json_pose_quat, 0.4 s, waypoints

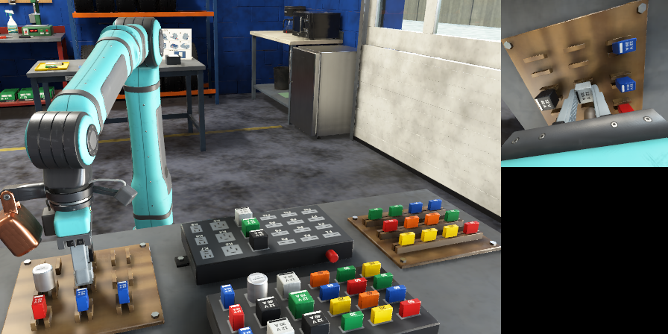R 600 -120 36, 0 0 -100, 100 7 0, 27. Camera 1283 1 460, -91 22 -36, 23 97 0
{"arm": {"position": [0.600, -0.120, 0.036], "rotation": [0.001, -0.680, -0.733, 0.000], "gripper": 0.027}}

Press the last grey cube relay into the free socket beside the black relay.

{"arm": {"position": [0.599, -0.083, 0.086], "rotation": [0.002, -0.680, -0.733, 0.002], "gripper": 0.000}}
